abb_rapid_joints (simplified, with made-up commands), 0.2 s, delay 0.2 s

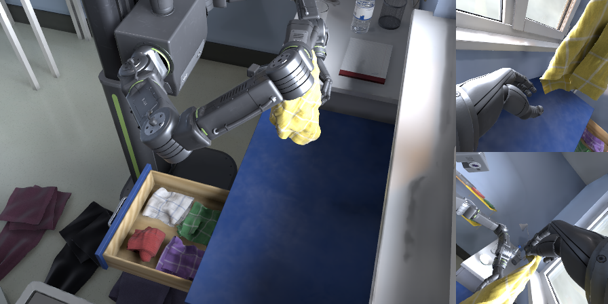R joints 111 53 -74 74 164 -80 -55, 471 -180 613, -2 67 -74, -9 74 67, 0, tips 12 39 105, 18 43 106, 4 43 108, -10 39 102, -23 40 92. L joints 94 36 -93 106 88 -25 74, 502 -78 360, -29 -78 -55, -94 34 0, 29, tips 13 -18 105, 18 -60 105, 3 -60 105, -11 -60 102, -23 -62 92. Torso joints 566. Base. Camera 606 -992 1217, -23 60 -77, 95 32 -3
T_ROB_R: MoveAbsJ [110.6,52.9,-74.4,73.7,163.8,-80.3,-55.3], v10, fine, tool0;
T_ROB_R: g_MoveTo 0.0;
T_ROB_R: Set_thumb [12.0,39.3,104.7];
T_ROB_R: Set_index [18.4,42.7,105.6];
T_ROB_R: Set_middle [3.9,42.6,107.5];
T_ROB_R: Set_ring [-10.4,38.6,102.5];
T_ROB_R: Set_little [-23.5,40.1,91.8];
T_ROB_L: MoveAbsJ [94.3,35.6,-92.7,106.2,87.6,-25.1,74.4], v10, fine, tool0;
T_ROB_L: g_MoveTo 29.4;
T_ROB_L: Set_thumb [12.5,-18.1,104.5];
T_ROB_L: Set_index [17.6,-60.1,105.4];
T_ROB_L: Set_middle [3.1,-60.2,105.2];
T_ROB_L: Set_ring [-10.5,-60.3,102.3];
T_ROB_L: Set_little [-23.2,-62.4,91.5];
Set_torso [566.3];
Set_base [0.0,0.0,0.0];

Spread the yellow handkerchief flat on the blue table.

T_ROB_R: MoveAbsJ [110.6,52.8,-74.4,73.7,163.8,-80.4,-55.4], v10, fine, tool0;
T_ROB_R: Set_thumb [15.4,61.7,94.8];
T_ROB_R: Set_index [16.1,27.9,98.6];
T_ROB_R: Set_middle [3.6,32.6,102.0];
T_ROB_R: Set_ring [-10.3,39.2,102.5];
T_ROB_R: Set_little [-23.4,40.8,91.8];
T_ROB_L: MoveAbsJ [87.7,33.3,-88.7,99.5,100.7,-25.3,61.5], v150, fine, tool0;
T_ROB_L: g_MoveTo 29.7;
T_ROB_L: Set_thumb [12.2,-18.7,104.5];
T_ROB_L: Set_middle [3.1,-60.9,105.2];
T_ROB_L: Set_little [-23.1,-62.4,91.5];
Set_base [-0.2,-0.1,0.0];
